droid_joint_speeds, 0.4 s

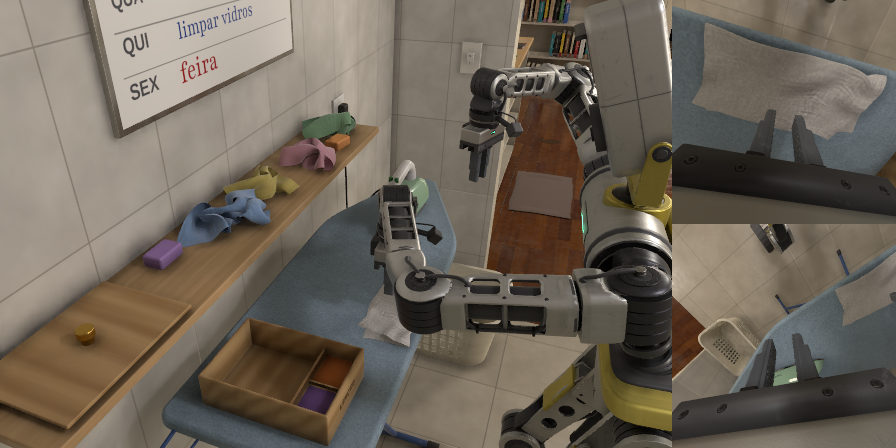R joints 142 64 -115 123 -60 98 -100, 321 -258 1111, 1 0 -100, 41 91 0, 22. L joints 81 9 -81 81 -100 95 69, 458 -17 934, 1 0 -100, 4 100 0, 22. Torso joints 406. Base. Camera 236 941 1653, 30 -81 -50, -94 -33 -2

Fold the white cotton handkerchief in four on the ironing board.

[0.00, 0.00, 0.01, -0.01, 0.02, 0.03, -0.05, 0.80, 0.00, -0.02, 0.00, -0.04, 0.01, 0.00, -0.06, 0.80, 0.000, 0.000, 0.000, 0.000]
